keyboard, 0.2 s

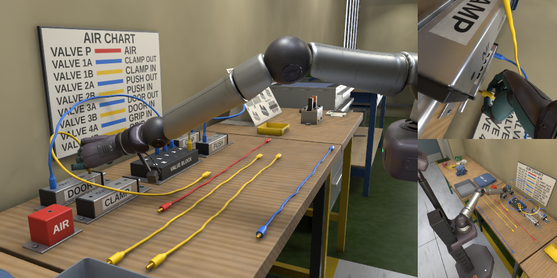R -334 298 944, -61 40 68, -74 3 -68, 2, tips 16 34 106, 18 58 108, 7 45 63, -10 43 55, -22 42 51. Base. Camera 366, 0 24 97, 100 2 0

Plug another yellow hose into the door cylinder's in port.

> r3 x2 thumb 0 1 -1 index 0 -1 -1
